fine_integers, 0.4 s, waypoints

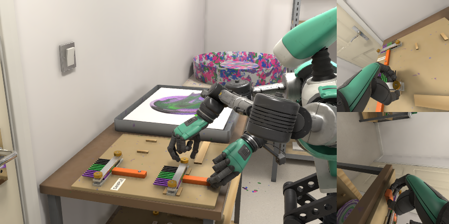R 383 269 32, 76 0 -65, -1 100 0, 17, tips 14 32 123, 24 65 125, 6 63 124, -10 43 56, -22 42 51. L 485 194 59, 0 -2 -100, -89 -45 1, 32, tips 15 -23 124, 24 -70 126, 6 -71 126, -10 -40 66, -22 -39 60. Base. Camera 243 1273 577, 25 -91 -32, -96 -26 0
38259,26925,3153,-60,22788,24,1707,1438,3175,12332,2360,6474,12527,567,6290,12449,-1011,4343,5561,-2203,4199,5056,48506,19443,5946,26639,-16387,136,3238,1461,-2307,12412,2387,-7026,12561,646,-7063,12553,-995,-4016,6570,-2152,-3934,5969,0,0,0

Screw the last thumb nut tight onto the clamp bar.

38271,26887,3133,-54,22791,11,179,2034,6072,11039,2148,4838,11985,492,4803,11765,-1041,4285,5581,-2153,4157,5092,48608,19480,5916,31294,-2837,-3,3242,1478,-2274,12415,2388,-6994,12562,645,-7068,12550,-1000,-4028,6560,-2136,-3906,5977,5,-12,-3
